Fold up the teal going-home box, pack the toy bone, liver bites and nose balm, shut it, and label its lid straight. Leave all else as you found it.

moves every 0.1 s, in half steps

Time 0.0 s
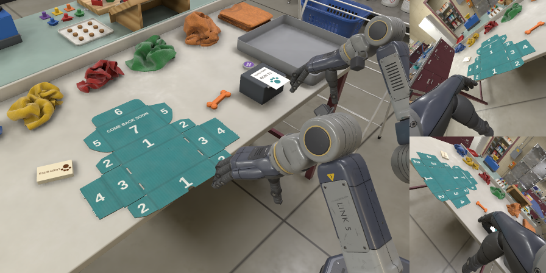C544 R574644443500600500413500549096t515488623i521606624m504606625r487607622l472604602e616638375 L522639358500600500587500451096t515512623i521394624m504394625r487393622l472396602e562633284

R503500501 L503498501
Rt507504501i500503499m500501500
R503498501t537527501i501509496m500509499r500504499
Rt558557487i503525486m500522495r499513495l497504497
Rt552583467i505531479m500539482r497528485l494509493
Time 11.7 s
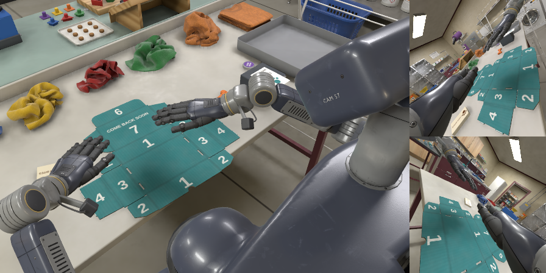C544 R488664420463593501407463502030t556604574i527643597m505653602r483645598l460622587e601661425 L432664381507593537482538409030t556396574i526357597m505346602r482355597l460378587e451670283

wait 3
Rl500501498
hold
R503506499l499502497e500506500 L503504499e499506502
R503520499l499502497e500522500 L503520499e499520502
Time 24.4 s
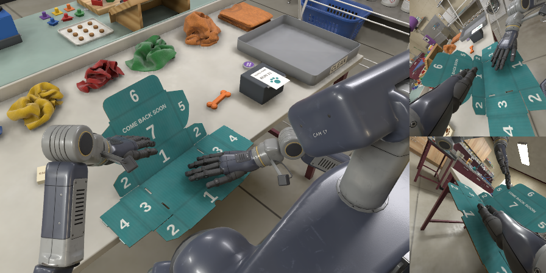C544 R510695401463593498407463494028t555604575i527643597m504650606r482645598l460623585e622690398 L454659382500600500460500408029t554395574i526357597m504347602r482355597l460377585e433658302

Lt511508504i500504505m500502502r500502502
Lt522532521i499513514m501513512r501524517l501508507
Lt515562538i498529523m502527519r504575518l506541519
Lt482586546i498531521m502540520r507599483l515575501
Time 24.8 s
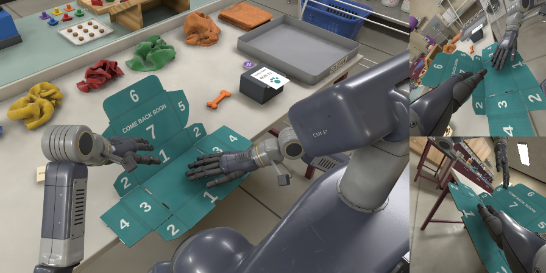C544 R510695401463593498407463494028t555604575i527643597m504650606r482645598l460623585e622690398 L454659382500600500460500408043t576422592i526369610m505359613r483383616l462389595e433658302

Lt441588533i498521513r507578455l517573470
Lt448559514i499510504m501519505r504534454l507544458
Lt467530500m500509501l505512471
Lt489513497r500501493l504500492
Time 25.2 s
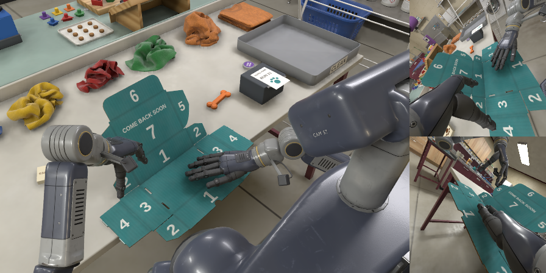C544 R510695401463593498407463494028t555604575i527643597m504650606r482645598l460623585e622690398 L454659382500600500460500408096t522507625i523396625m506391625r490460571l477462563e433658302

Lt493506498m500502500r500500495l502499496 B499499501
B495494511
Rm500499500 B488485528
Rm500503496 B481477544
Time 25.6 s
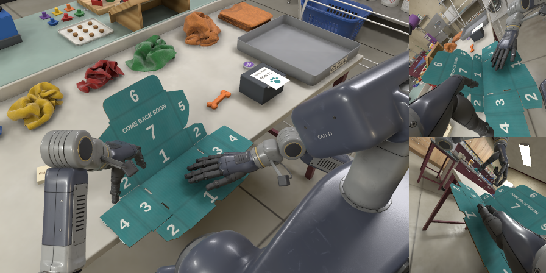C544 R509695399463593496408463491028t555604575i527643597m504650607r482645598l460623585e623690400 L454660378500600500464500407096t516512623i523398625m506393625r490460566l479461559e437658297

Rm500504495 B477473552
B478473550
B483478540
B491488523
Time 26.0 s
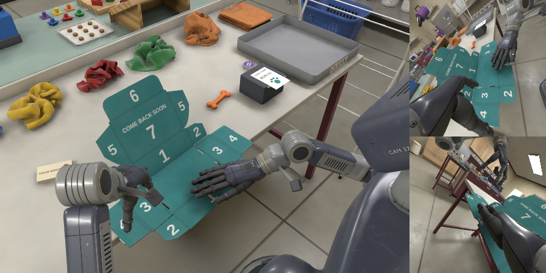C544 R514694390464593491410462477028t555604575i527643597m504650606r482645598l460623585e625690407 L463659361499600500478500403096t516512623i523398625m506393625r490460566l479461559e456658278

hold
Rm500499500
Rm500503496
hold
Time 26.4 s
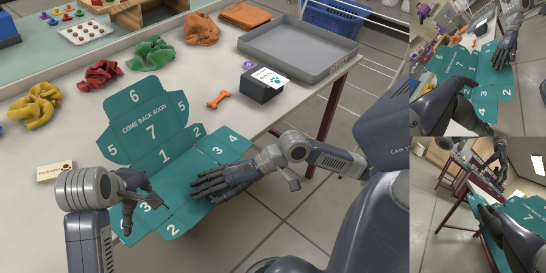C544 R513695390464593490410463476027t555604575i527643597m504648608r482645598l460623585e624690408 L462660360500600500479500402096t516512623i523398625m506393625r490460566l479461559e457658277

hold
hold
hold
hold
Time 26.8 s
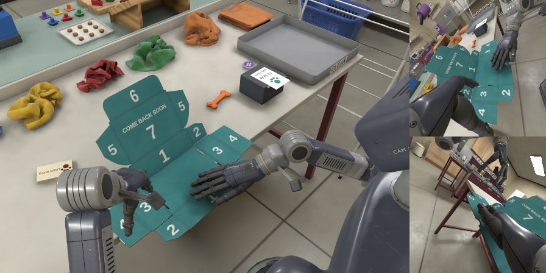C544 R513695390464593490410463476028t555604575i527643597m504650606r482645598l460623585e624690408 L462659360500600500479500402096t516512623i523398625m506393625r490460566l479461559e458658277

Rm500499500
R501498499m500503496 L503498500t500497501i500498500m500503500
R509476486501498496500m500504495 L511514531500504503500
R520446466503496489500 L522534576503510506500t499495501i501500500m500502500
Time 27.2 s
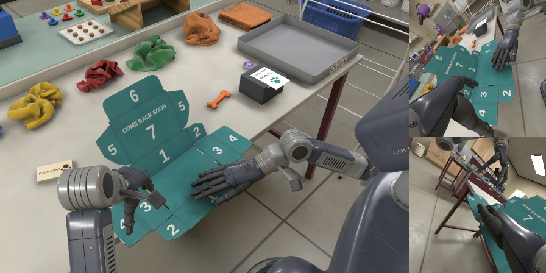C544 R514693388465593490410464475028t555604575i527643597m504649607r482645598l460623585e623690410 L463660362499600500478500403096t516511623i523397625m506395625r490460566l479461559e457658279

R529450446503498489500 L531546602504514507500m500503500
R536474428503502494500 L534546608504516510500t500496500i500503500m500502500e495504575
R544504437501504499500 L534544608504516510500t500496501i500502500e498500578
R550530462500506503500m500499500e570514445 L532544606506514509500t500489502i499505501m500505501r500499498l500500499e504502581
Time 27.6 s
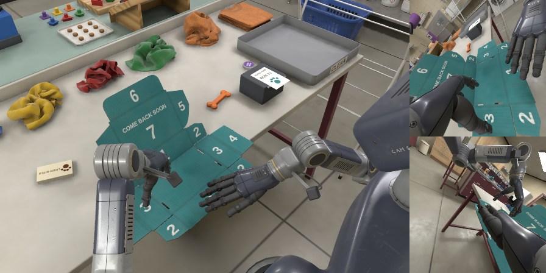C544 R522687375470595493408470475028t555604575i527643597m504650606r482645598l460623585e620690411 L469671386493600503467500406092t515506624i524400625m506398625r490460566l479461559e456659296

R548546486499508504500m500503496e606488445 L531554602506514509500t500497500i500504500m500505500r500499500l500501500e511510574
R547552499499508504500e616454464 L528566593506514509500i500504500m500505500e517516565
R545560509500508506500e617416493 L520560562504510507500t500497500i500502500
R542570520499510507500e603394510 L508546523t500501500
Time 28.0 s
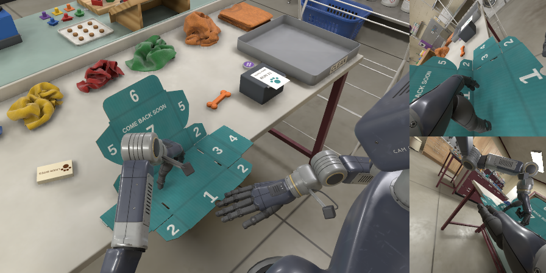C544 R532698375466594495408465481028t555604575i527643597m504650606r482645598l460623585e645680403 L475684406488599506458500409083t515501624i524404626m506403625r490459566l479461559e459662309

R520568534497510508500e558418519 L501526501t500501500m500501500
R488556548496510510500m500499500e510470518
R474526542496508507500m500503496e490500518 Lt502503500i501500499
R480488525e489500517
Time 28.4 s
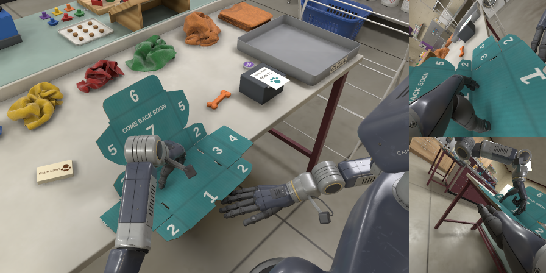C544 R532710384460591495409459489027t555604575i527643597m504648609r482645598l460623585e652670407 L475685406488599508457502410082t514501625i523405626m506404625r490459566l479461559e460663309

R493464507e493494513 Li501499499
R499456499e497492511
R497452500r500501499e494494511 Lt502502499
R491450506503500500500e486494520
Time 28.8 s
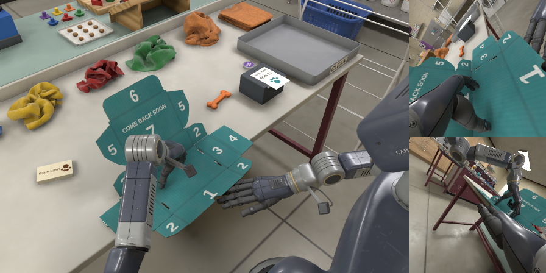C544 R531701385460592495409460490028t555604575i527643597m504650606r483643600l460622586e650668410 L475685407487599507457501410082t514502625i523405625m506404625r490459566l479461559e460662310

R486450511504500496500l500501498e473492538 Li501498500
R482450518501500490500e456496547 Lt503502500
R477456523501500487500r499502497l499503495e447496549
R474464525504500487500r498502497l498504493 Li502498500
